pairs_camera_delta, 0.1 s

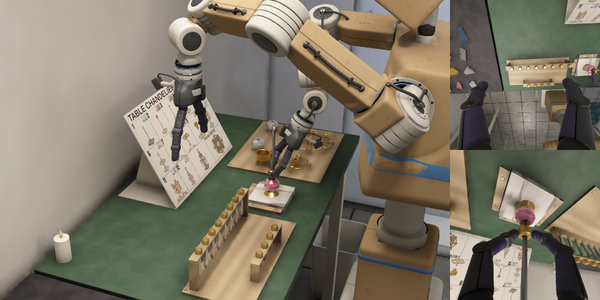R 137 55 1748, -45 80 38, 5 45 -89, 20, tips 0 -19 145, 0 18 146. L -77 -22 1364, 0 89 45, 38 -42 82, 126, tips 0 75 146, 0 -74 147. Base. Camera 934, 0 -89 -45

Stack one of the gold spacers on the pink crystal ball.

R: position x=+0 y=+13 z=+7 rotation rx=+0.0 ry=+0.0 rz=+0.0 grip=-15 thumb thumb_x=+0 thumb_y=+9 thumb_z=-3 index index_x=+0 index_y=-13 index_z=-4 | L: position x=+0 y=+0 z=+0 | base forward=+0 left=+0 turn_left=+0.0
